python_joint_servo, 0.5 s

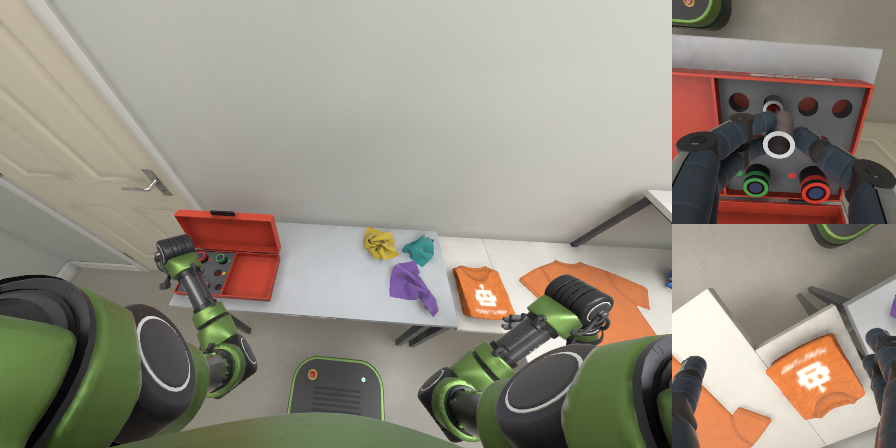R joints 50 -1 126 -36 -103 -131, 266 -539 194, 0 0 -100, 42 91 0, 126, tips 0 -75 146, 12 74 147, -12 74 147. L joints 41 4 105 -29 -81 -134, 384 552 104, 0 -1 -100, 2 100 -1, 13, tips 0 15 145, 12 -14 147, -12 -17 146. Torso joints 685. Base. Camera 106 6 881, 59 5 -81, 8 -100 0
right.servo_j([0.873, -0.018, 2.205, -0.636, -1.795, -2.278])
right.gripper.move(0.126)
right.move_thumb(0.000, -0.075, 0.146)
right.move_index(0.012, 0.074, 0.147)
right.move_middle(-0.012, 0.074, 0.147)
left.servo_j([0.716, 0.066, 1.829, -0.500, -1.410, -2.345])
left.gripper.move(0.013)
left.move_thumb(0.000, 0.015, 0.145)
left.move_index(0.012, -0.014, 0.147)
left.move_middle(-0.012, -0.017, 0.146)
torso.move(0.685)
base.move(0.000, 0.000, 0.000)

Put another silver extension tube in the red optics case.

left.servo_j([0.775, 0.107, 1.668, -0.506, -1.285, -2.312])
left.gripper.move(0.000)
left.move_thumb(0.000, 0.001, 0.139)
left.move_index(0.012, -0.002, 0.142)
left.move_middle(-0.012, -0.004, 0.142)
